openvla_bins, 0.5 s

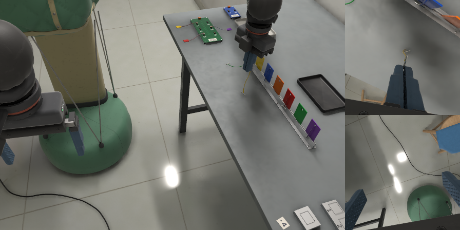R -224 65 525, -2 67 74, -99 11 -12, 110. L 233 -150 925, -2 68 74, 56 62 -55, 1. Camera 695, 2 -67 -74

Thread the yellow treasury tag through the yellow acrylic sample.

129 127 128 128 128 128 255 156 81 178 128 164 168 1
